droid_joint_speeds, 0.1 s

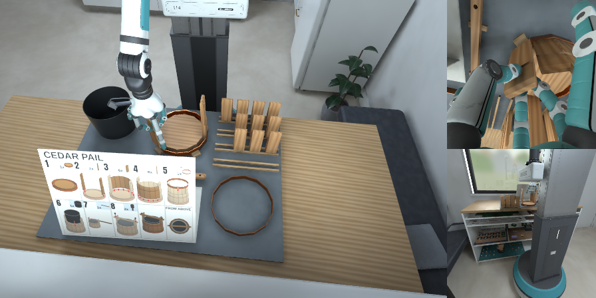R joints 10 43 100 0 36 -149, 600 -97 991, 2 0 -100, -75 66 -1, 8, tips 0 -13 146, 89 -29 145, 7 9 146, -7 9 147, -89 -29 145. Torso joints 841. Base. Camera 1164 150 1704, -56 -1 -83, -3 100 2

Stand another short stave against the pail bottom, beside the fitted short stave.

[-0.03, -0.02, 0.16, 0.06, -0.18, -0.04, 1.00, 0.000, 0.000, 0.000, 0.000, 0.000, 0.000, 0.000, 0.000, 0.000, 0.000, 0.000, 0.000, 0.000, 0.000, 0.000, 0.000, 0.000, 0.000, 0.00]
